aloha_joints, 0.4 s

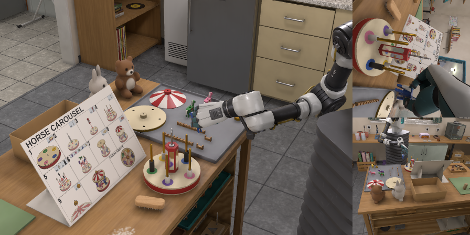R joints -20 27 116 -27 -56 -4, 374 -451 978, 16 -81 -57, 98 19 -1, 6, tips 15 32 124, 16 60 125, 7 45 62, -10 43 56, -22 42 51. Torso joints 455. Base. Camera 889 806 1860, -28 -80 -54, -94 33 0
[-0.343, 0.472, 2.032, -0.480, -0.979, -0.072, 0.06, 0.015, 0.032, 0.124, 0.016, 0.060, 0.125, 0.007, 0.045, 0.062, -0.010, 0.043, 0.056, -0.022, 0.042, 0.051, 0.455, 0.000, 0.000, 0.000]

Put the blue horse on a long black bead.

[-0.289, 0.496, 2.044, -0.299, -0.872, -0.276, 0.00, 0.016, 0.043, 0.121, 0.017, 0.050, 0.122, 0.007, 0.045, 0.062, -0.011, 0.042, 0.056, -0.021, 0.041, 0.051, 0.455, 0.000, 0.000, 0.000]
